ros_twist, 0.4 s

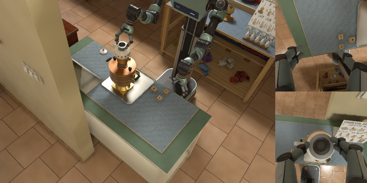R 724 -126 494, 48 -1 -88, 12 -99 8, 57, tips 0 -38 145, 12 32 146, -12 39 147. L 660 333 312, 1 0 -100, -27 -96 -1, 92, tips 0 55 145, 12 -55 146, -12 -54 147. Base. Camera 1679 754 1664, -48 -37 -80, -64 77 4

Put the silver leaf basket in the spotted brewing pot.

right_twist: {linear: {x: 0.000, y: -0.002, z: -0.024}, angular: {x: 0.00, y: 0.00, z: 0.00}}
right_gripper: {position: 0.042}
right_thumb: {thumb_x: 0.000, thumb_y: 0.000, thumb_z: 0.000}
right_index: {index_x: 0.000, index_y: 0.000, index_z: 0.000}
right_middle: {middle_x: 0.000, middle_y: 0.000, middle_z: 0.000}
left_twist: {linear: {x: 0.000, y: 0.000, z: 0.000}, angular: {x: 0.00, y: 0.00, z: 0.00}}
left_gripper: {position: 0.092}
left_thumb: {thumb_x: 0.000, thumb_y: 0.000, thumb_z: 0.000}
left_index: {index_x: 0.000, index_y: 0.000, index_z: 0.000}
left_middle: {middle_x: 0.000, middle_y: 0.000, middle_z: 0.000}
cmd_vel: {linear: {x: 0.000, y: 0.000}, angular: {z: 0.000}}
